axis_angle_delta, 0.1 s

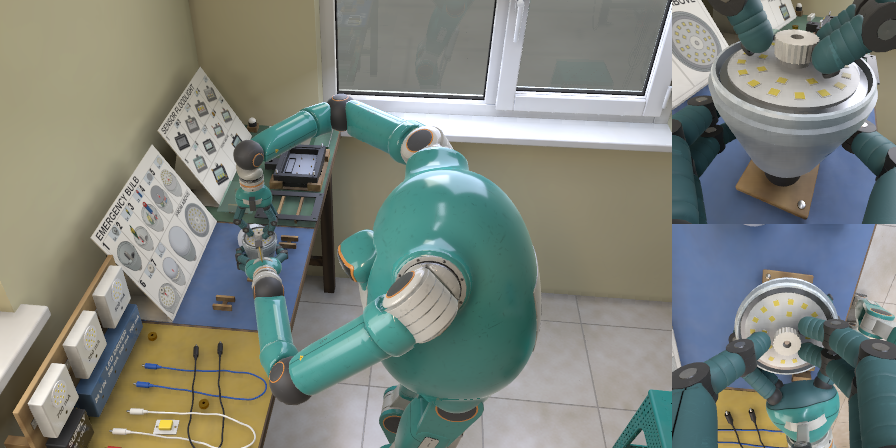R 450 -233 149, 1 -1 -100, -98 -18 -1, 21, tips 0 -19 145, 12 19 147, -12 19 147. L 450 -231 84, 33 -91 -27, -94 -35 0, 70, tips 0 47 145, 12 -41 147, -12 -38 146. Base. Camera 25 1084 1244, 13 -77 -62, -99 -15 -2

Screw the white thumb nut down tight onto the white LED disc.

right position: 0.0 0.1 0.1; rotation: -0.01 0.00 1.00 28.5; gripper: 2.1; thumb: 0.0 -0.1 0.0; index: 0.0 0.0 0.0; middle: 0.0 0.0 0.0
left position: 0.0 0.0 0.0; gripper: 5.5; thumb: 0.0 -1.7 -0.1; index: 0.0 1.7 -0.2; middle: 0.0 1.2 -0.2
